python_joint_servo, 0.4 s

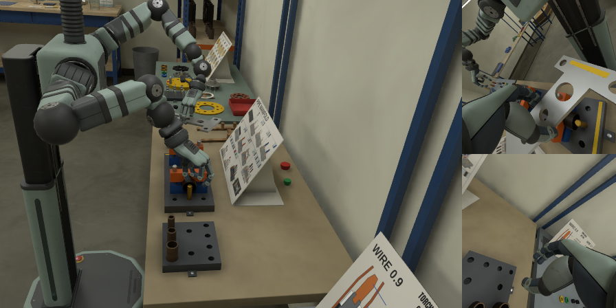R joints 157 89 38 124 82 22 -33, 409 -429 253, 1 1 -100, 90 -43 1, 37, tips 13 14 104, 20 64 106, 6 64 106, -9 34 56. L joints 126 24 31 103 6 -46 -116, 416 96 208, 1 0 -100, 48 87 1, 49, tips 12 -9 104, 20 -71 105, 5 -71 105, -8 -36 47. Torso joints 820. Base. Camera 317 -1326 808, 17 87 -46, 98 -15 8
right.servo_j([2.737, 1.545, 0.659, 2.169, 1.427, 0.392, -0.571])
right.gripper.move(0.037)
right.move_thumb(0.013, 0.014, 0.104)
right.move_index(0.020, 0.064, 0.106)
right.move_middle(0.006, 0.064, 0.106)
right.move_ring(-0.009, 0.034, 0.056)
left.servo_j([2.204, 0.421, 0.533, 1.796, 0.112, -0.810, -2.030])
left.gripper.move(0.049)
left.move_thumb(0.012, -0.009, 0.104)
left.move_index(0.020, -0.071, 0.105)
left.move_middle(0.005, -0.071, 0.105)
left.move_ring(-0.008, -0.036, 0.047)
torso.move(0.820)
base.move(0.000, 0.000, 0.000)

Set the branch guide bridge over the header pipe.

right.servo_j([2.760, 1.582, 0.678, 2.196, 1.475, 0.397, -0.567])
right.move_ring(-0.009, 0.034, 0.055)
left.servo_j([2.228, 0.432, 0.531, 1.835, 0.116, -0.790, -2.027])
left.gripper.move(0.034)
left.move_thumb(0.015, -0.039, 0.098)
left.move_index(0.019, -0.056, 0.104)
left.move_middle(0.004, -0.055, 0.101)
base.move(0.058, 0.000, -0.008)
